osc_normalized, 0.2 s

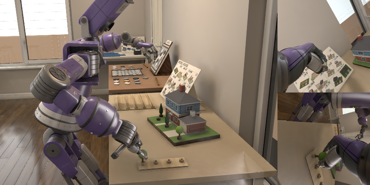R 257 -342 50, 60 22 -77, -34 94 0, 18, tips 15 24 124, 15 69 125, 6 43 67, -10 40 59. L 421 413 317, 40 -14 -91, -85 31 -42, 12, tips 14 -33 124, 23 -61 125, 6 -61 125, -10 -40 66. Base. Camera 150 -1354 592, 10 96 -27, 99 -11 -2

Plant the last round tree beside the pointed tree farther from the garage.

[0.000, 0.000, 0.025, 0.000, 0.000, 0.000, 0.94, 0.000, 0.000, 0.000, 0.000, 0.000, 0.000, 0.000, 0.000, -0.012, 0.000, 0.006, -0.009, 0.000, 0.000, 0.000, 0.000, 0.000, 0.000, 0.74, 0.000, 0.000, 0.000, 0.000, 0.000, 0.000, 0.000, 0.000, 0.000, 0.000, 0.000, 0.000, 0.000, 0.000, 0.000]
